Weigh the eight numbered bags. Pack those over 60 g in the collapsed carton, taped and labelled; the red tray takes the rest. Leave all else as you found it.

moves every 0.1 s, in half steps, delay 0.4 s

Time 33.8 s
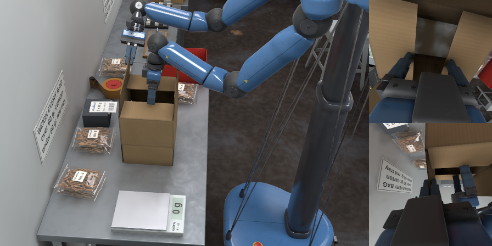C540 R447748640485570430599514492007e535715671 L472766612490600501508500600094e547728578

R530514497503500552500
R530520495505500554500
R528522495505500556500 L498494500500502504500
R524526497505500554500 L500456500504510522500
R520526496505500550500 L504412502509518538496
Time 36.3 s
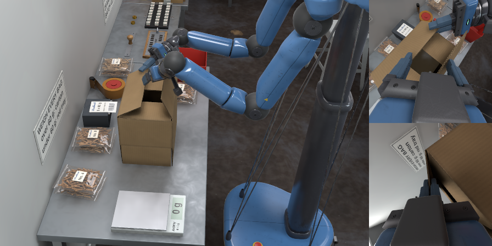C540 R460757638432534434547588496007e578741667 L475747613471572563591499542091e564739562

R527488527 L488522502
R549476549 L496516502
R559470559 L492522502
R555472557 L486532502
R531482537 L488542502
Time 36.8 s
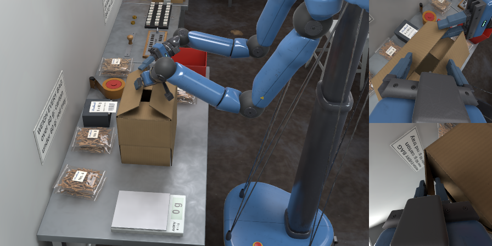C540 R461757639432534435547588496026e579741667 L468752613470571564590499543090e559737563

R508494512 L494546502
L498542502
L500536500
L504530500
L504524500
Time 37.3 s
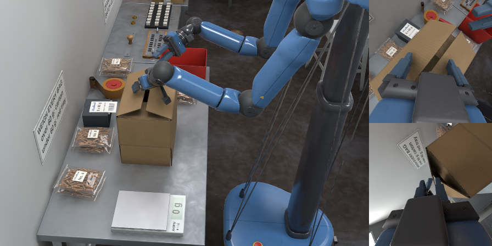C540 R474751652432534435547588496026e589743668 L465757613469571563590501543091e559737563

L504520500
hold
hold
hold
hold
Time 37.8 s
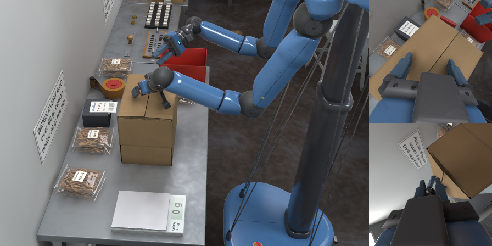C540 R474751652432533434547588496026e589743668 L465762613469571563590501543090e560737562

hold
R496502500
hold
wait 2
R487532546484524480532
R478562592471550459500
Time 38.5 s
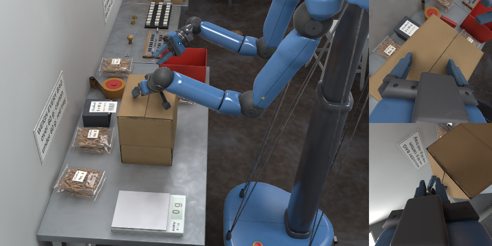C540 R473751652432534435547588496026e589743668 L465762613469571563590501543090e560737562

R478576610465560451500
R480578610465562449500 L502512502
R480578608465562449500
R482578608465562449500
R484578610465564449500
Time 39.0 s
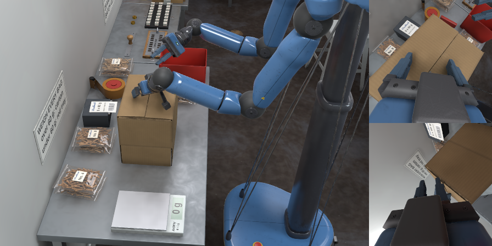C540 R471759664425539446559576472030e589743668 L465762613469571563590501543090e560737562

R484578608465562449500
R486578606465562449500
R488572598469558451500
R495544560481536470500
R498514522
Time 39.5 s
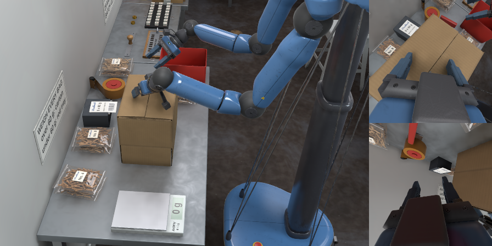C540 R466780693426562473552528419058e582742673 L465762613469571563590501543090e560737562

R500502502
hold
hold
hold
L504512500
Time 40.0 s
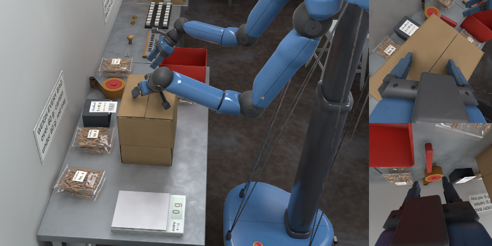C540 R464792710438576483526499403058e570737682 L465763614469571563590501543090e560737562

L506512500 B502500500
L510512500 B503500500
L514512500 B505499500
L516512498 B507499501
L518512500 B509499501
L520512498 B509499500
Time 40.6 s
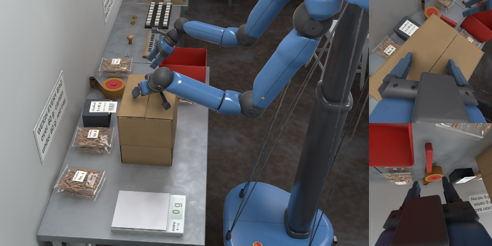C540 R464792710438576483526500403058e570737681 L465763614469571563590501543090e560737562

L522512497 B510499500
L526510499 B512499501
L528510499 B514499501
L530510497 B514499501
L530510497 B515499500
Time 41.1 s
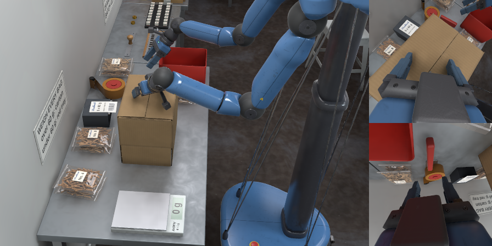C540 R459792710438576483526500404058e566737682 L465763613469571563590501543090e560739562

L532512495 B515498501
L534510495498500498500 B516498501
L534510497 B516498501
L534510497 B516499500
L534510497 B516499500
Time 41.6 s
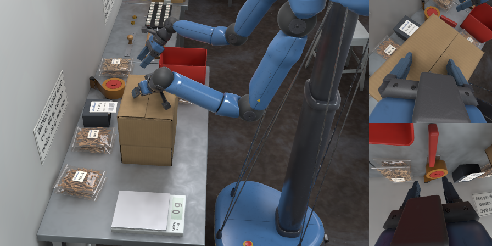C540 R451792711438576483526500404058e558737683 L465763613469571563590501543090e559741562

L534510497 B516499501
L532510497 B515498501
L530510495 B515498501
L530510495 B514498500
L528510497 B513499500
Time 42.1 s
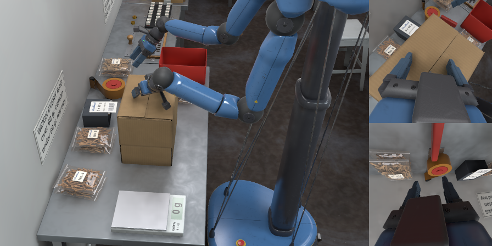C540 R442792712438576483527500404058e549737684 L465763613469571563590501543090e559743562

L524510497 B512499501
L524510499 B511499501
L520510497 B509499500
L518510497498500498500 B507499500
L514510498 B506500500
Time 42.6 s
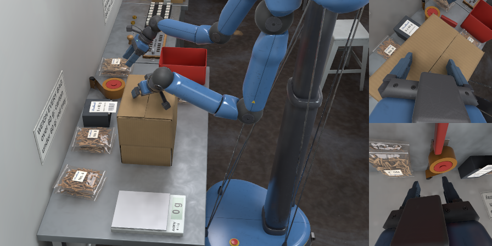C540 R434792713438576483527500404058e541737686 L465763613469571563590501544090e558744562

L512510498 B505500500
L508510498 B503500500
hold
hold
hold
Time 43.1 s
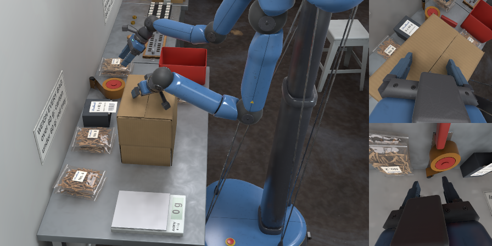C540 R430792714438576482527500404058e536737686 L465763613469571563590501544090e558744562

R536528499 L500506500
R570558498 L502510500
R586570497 L504512500
R578562496
R548540498
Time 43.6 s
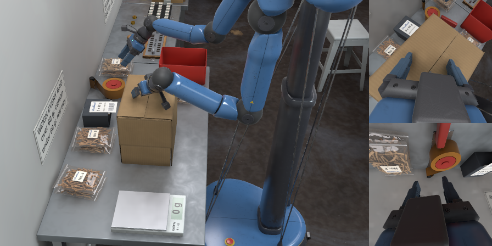C540 R430792714438576483527500404058e536737686 L465763613469571563590501544090e558744562

R514514500
hold
hold
R498500500
hold
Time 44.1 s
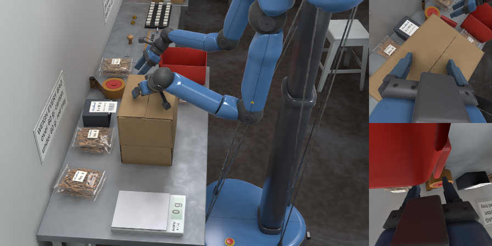C540 R448807713438576482527500404058e549741681 L465763613469571563590501544090e558744562

hold
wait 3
R499520472502516490494
R496542446505530482500
R479556455502522488500
R465562481500508496500
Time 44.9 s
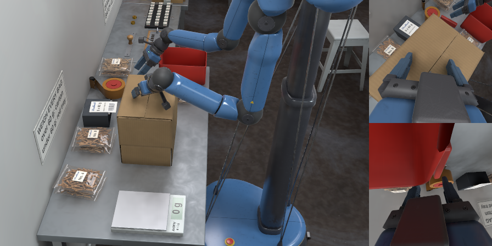C540 R448807713438576483527500404058e549741681 L465763613469571563590501544090e558744562

R462554495500502498492
R470542497500500500460 L500512502
R484522497500500500460
R496506500500500500470
hold
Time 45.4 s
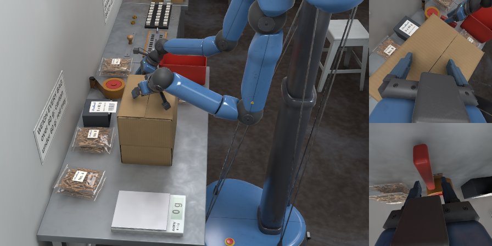C540 R444818705443582493513500401052e545741679 L465763613469571563590501544090e558744562

R502500500
R500490500
R498472500
R496446500
R498428500
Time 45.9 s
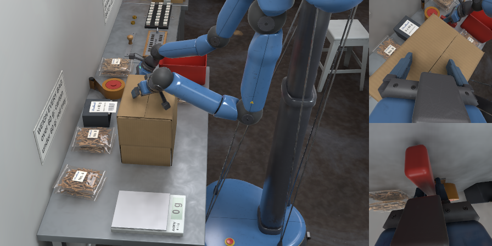C540 R440823705443582493512500401026e539739681 L465763613469571563590501544090e558744562

R500422500
R498428502
R496456502
R496484500
hold
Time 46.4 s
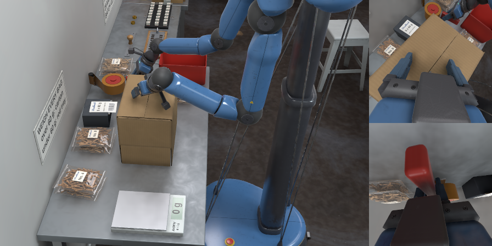C540 R441814704444582493513500401026e544740679 L465763614469571563590501544090e558744562

hold
R509470526524478511500
R520440555547454520500
R522426565555446522500 L504512500498500498500
R518426565557448522500
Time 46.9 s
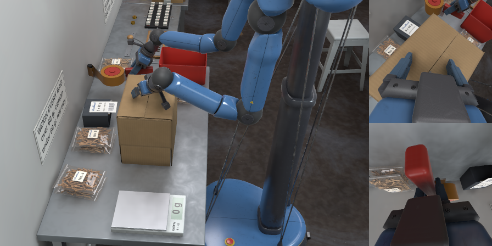C540 R440804705444582493513500401026e546741678 L465763614469571563590501544090e558744562

R514422566557448524500
R512422566555446524500
R510420570557448522500
R506422570557448522500
R504424570555448522500
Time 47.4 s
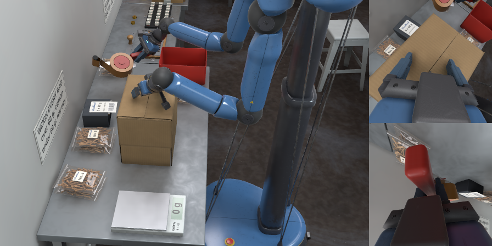C540 R445788719432573501548546425026e553743677 L465763613469571563590500544090e558744562

R500426574555446524500
R498430576557446522500
R496434576557448522500
R492440578555448522500
R489446582555446522500
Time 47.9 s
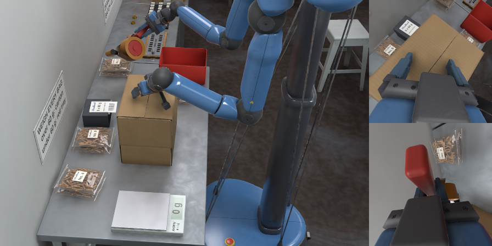C540 R448767738419558498558581490026e553742683 L465763613469571563590500544090e558744562

R487454586555448522500
R485464582551452522500
R490478550532470513500
R497490516512490504500
hold
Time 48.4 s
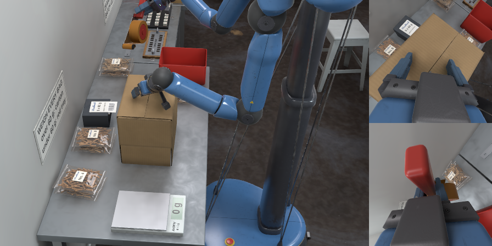C540 R446751760413546482528576558026e544734703 L465763613469571563590500544090e558744562

hold
hold
hold
L502512502
L500512504
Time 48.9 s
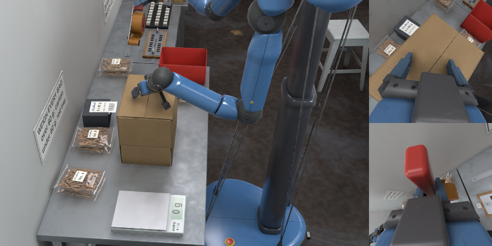C540 R445747769413543475510564576026e538725716 L465763613469571563590500544090e558744562

L500512506 B499502500
L498512508 B498503500
L498512510 B497504501
L498512512 B497504501
L496512514 B496505501
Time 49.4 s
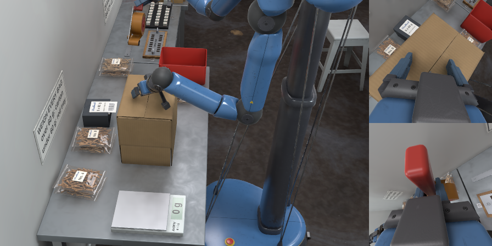C540 R445747769413543475510564576026e538725716 L465763614469571563590500544090e558744562

L494512514 B496505501
L493512518 B495506501
L491512520498500498500 B494507501
L491512522 B494508501
L491512524 B494509501
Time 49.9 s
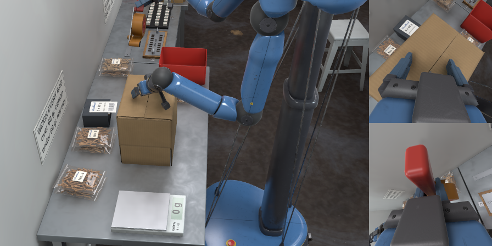C540 R446747766413543475510564576026e539725714 L465763614469571563590500544090e557744560

L489512526 B493510502
L487512526 B492510502
L487512525 B492510502
L487512527498500498500 B492511502
L487512529 B491512502
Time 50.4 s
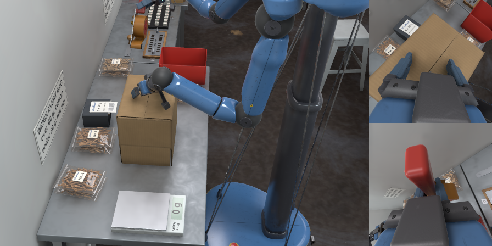C540 R448747761413543475510564576026e542725709 L465763614469572563590500544090e557744557

L487512529 B491512502
L487512529498502498500 B491512502
L484512531 B491512502
L484512533 B490513502
L484512533 B490513503
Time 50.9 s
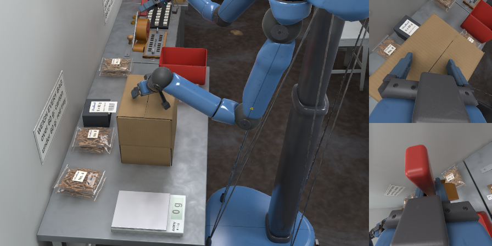C540 R451747754414543474509564576026e545725703 L465763614469571563590500544090e556743553

L484512533 B490514503
L484512533 B490514502
L482512533498500500500 B489514502
L484512533 B489513503
L484512533498500498500 B490513503
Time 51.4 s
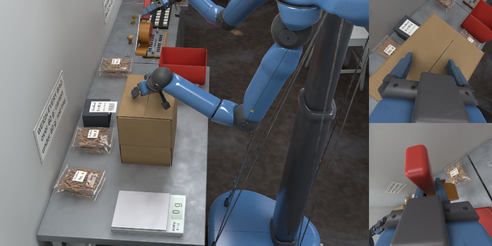C540 R455747745414543473508564576026e549725695 L465763614469572563590500544090e555741549

L484512531 B490513502
R498500500 L484512531498502498500 B490513502
L484512531 B490513502
L484512531 B491513502
L486512531 B491513502
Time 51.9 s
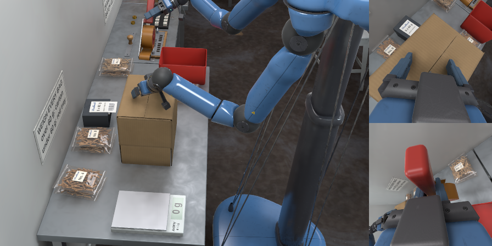C540 R459747736414543472507564577026e554725687 L465763614469571563590500544090e554739545

L486512529 B491513503
L486512529 B491512503
L486512525 B491511502
L486512523 B491511502
L488512523498500498500 B492511502
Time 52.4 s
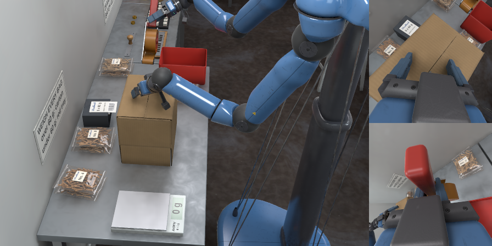C540 R463747727414543472507564577026e558725679 L465763614469571563590500544090e553736542

L490512521 B493510502
L490512519496500498500 B493509501
L491512517 B493508501
L493512517 B494508501
L495512516 B495507502
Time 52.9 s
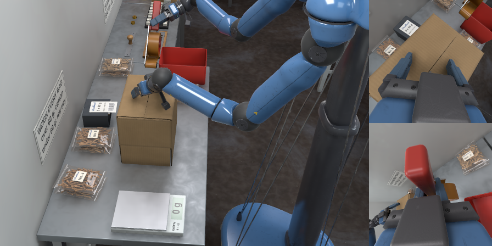C540 R466747720415543471506564577026e562725672 L465763614469571563590500544090e553732540

L495512514498500498500 B495506501
L493512511 B496506501
L495512510 B496505501
L497512508 B497504501
L498512504 B498503501
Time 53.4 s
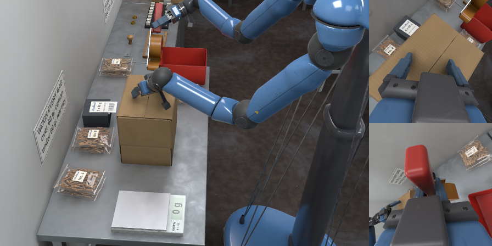C540 R469747715415543471506564577026e565725667 L465763614469571563590500544090e552729538

L500512504 B499503500
B499502500
hold
hold
hold
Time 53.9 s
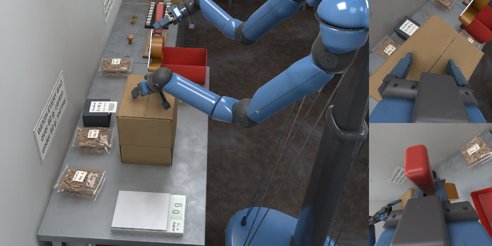C540 R470747712415543470506564577026e566725665 L465763614469571563590500544090e552727538

R500490460 L502506500500500500500
R499482420 L502510500498500498500
R499494401 L504512500
R498508411
R499510448
R499502486
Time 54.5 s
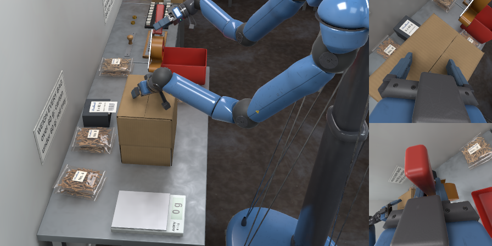C540 R470746709415543470506564577026e567727662 L465763614469571563590500544090e552727537

R500498502
hold
R500500498
R498506482498500498500 L504514500
R495510469498498496500 L504516500
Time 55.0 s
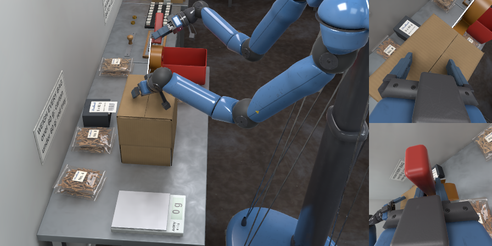C540 R470747691415543470506564577026e572735650 L465763614469571563590500544090e552727538

R494508473
R496502482
R497500488
R499500488496498500500
R499500490
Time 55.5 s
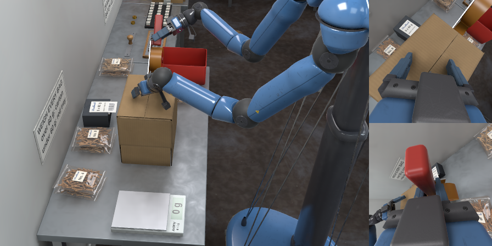C540 R469748688416545470506564577026e572735648 L465763614469571563590500544090e552727538

hold
hold
R497470490498500500500
R497440486502500500500 L504518500
R498424482506500501500
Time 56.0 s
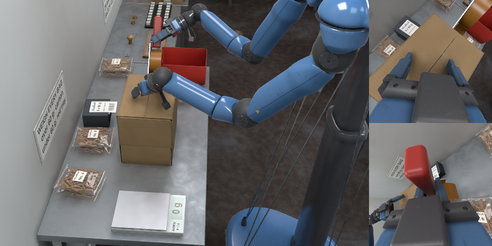C540 R469749686416546470506562578026e573736646 L465763614469571563590500544090e552727538

R496422478510498499500
R494422475512498499500
R494430473512500501500
R495450467510500501500
R495472463512500499500
